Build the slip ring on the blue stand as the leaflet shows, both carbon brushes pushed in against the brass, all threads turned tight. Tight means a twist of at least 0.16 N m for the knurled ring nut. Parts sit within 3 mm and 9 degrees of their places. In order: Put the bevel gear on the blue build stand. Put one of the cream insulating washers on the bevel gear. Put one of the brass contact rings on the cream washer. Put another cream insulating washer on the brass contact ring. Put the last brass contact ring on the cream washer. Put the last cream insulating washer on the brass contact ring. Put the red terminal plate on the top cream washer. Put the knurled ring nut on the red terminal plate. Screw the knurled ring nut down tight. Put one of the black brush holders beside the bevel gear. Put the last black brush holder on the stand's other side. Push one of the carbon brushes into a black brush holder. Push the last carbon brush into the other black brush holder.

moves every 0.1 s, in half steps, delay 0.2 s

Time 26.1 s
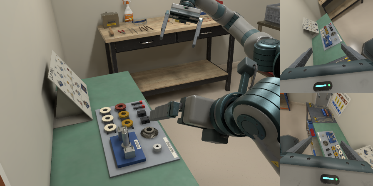C527 R526579512468561427405475520128e612583593 L511584376466557575591539511128e584610301

hold
hold
hold
R496506494
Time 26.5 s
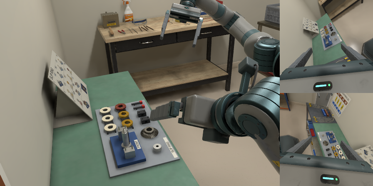C527 R527578512468561428405474520128e612583593 L511584375466556575591540511128e584610301

R490518484501502498500
R472544465503506493500
R454570451503510488493 L503498497
R439590437504512486500
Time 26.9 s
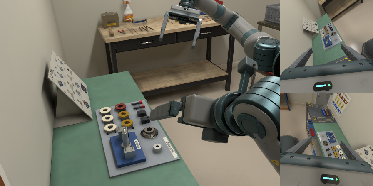C527 R526580511468561428405475521128e612583593 L511584376466557575591540511128e584610301

R432600432504512486472
R431604429504514486500
R432604427502514486477
R430604426502514486500
